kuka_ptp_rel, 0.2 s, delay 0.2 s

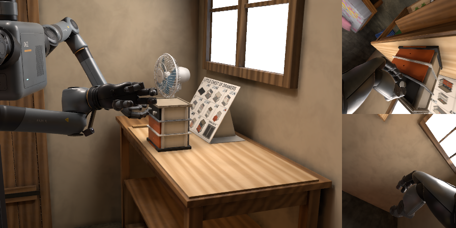R joints -1 73 -33 128 -52 -72 21, 518 -357 1098, 52 -84 12, 83 53 15, 50, tips 17 14 124, 27 80 125, 6 80 125, -13 40 67. L joints 43 105 -100 114 -87 -40 57, 478 394 923, 95 32 0, -27 81 52, 25, tips 17 -26 124, 25 -67 125, 6 -67 125, -13 -40 67. Torso joints 676. Base. Camera 590 -1274 1262, 1 98 -21, 100 0 1

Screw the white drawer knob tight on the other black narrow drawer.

R: PTP_REL {A1 -0.17, A2 0.15, A3 0.13, A4 0.13, A5 0.01, A6 -0.04, A7 0.09}
R: GRIP(50.0)
L: PTP_REL {A1 -4.38, A2 -7.20, A3 0.70, A4 -7.05, A5 1.33, A6 -17.55, A7 17.49}
